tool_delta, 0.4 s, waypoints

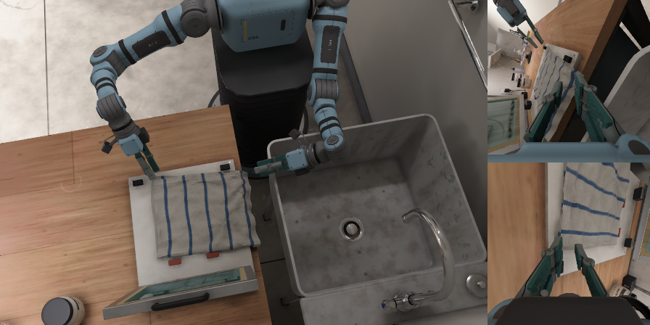R -290 1202 425, 31 82 -49, 19 -56 -81, 22. L 42 1213 435, -88 47 -9, 38 81 45, 22. Camera 1276, -1 94 35, 100 1 0

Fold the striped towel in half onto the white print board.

R515519475497486518511 L505494443500500500506
